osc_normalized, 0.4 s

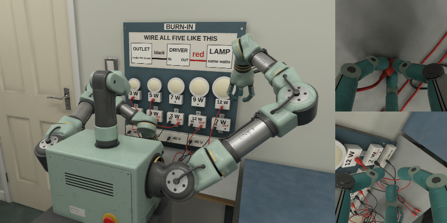R 503 -328 373, 56 1 -83, -83 -2 -56, 23, tips 0 -19 147, 17 10 146, -17 10 147. L 444 13 20, 33 -8 -94, 91 -23 34, 8, tips 0 11 145, 12 -5 145, -11 -5 145. Base. Camera -505 -367 583, 91 32 -28, 34 -94 2

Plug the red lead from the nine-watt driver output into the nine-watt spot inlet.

[0.000, 0.000, 0.000, 0.000, 0.000, 0.000, 0.68, 0.000, 0.000, 0.000, 0.000, 0.000, 0.000, 0.000, 0.000, 0.000, 0.003, -0.020, 0.057, -0.001, -0.004, 0.000, 0.95, 0.000, -0.001, -0.007, -0.001, 0.001, -0.007, 0.000, 0.000, 0.000, 0.000, 0.000, 0.000]
